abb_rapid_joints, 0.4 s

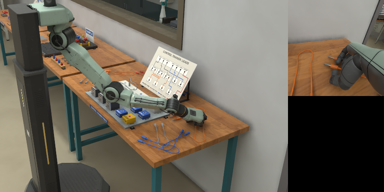R joints 48 40 51 40 -54 -13, 699 -443 4, 39 37 -84, 78 -61 10, 10, tips 23 35 129, 24 77 130, 7 52 89, -13 48 80. Torso joints 535. Base. Camera -532 -1848 1078, 47 76 -44, 85 -52 1
MoveAbsJ [47.7,39.6,50.7,40.4,-54.4,-13.4], vmax, fine, tool0;
g_MoveTo 10.1;
Set_thumb [22.5,35.2,128.8];
Set_index [24.1,76.8,130.1];
Set_middle [7.4,52.0,89.1];
Set_ring [-13.3,48.4,79.8];
Set_torso [535.2];
Set_base [0.0,0.0,0.0];

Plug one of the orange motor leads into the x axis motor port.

MoveAbsJ [47.7,38.2,52.1,40.0,-54.9,-13.0], vmax, fine, tool0;
g_MoveTo 10.2;
Set_thumb [22.6,35.1,128.8];
Set_index [23.7,77.1,130.5];
Set_middle [7.4,52.0,89.2];
Set_ring [-13.3,48.2,79.3];
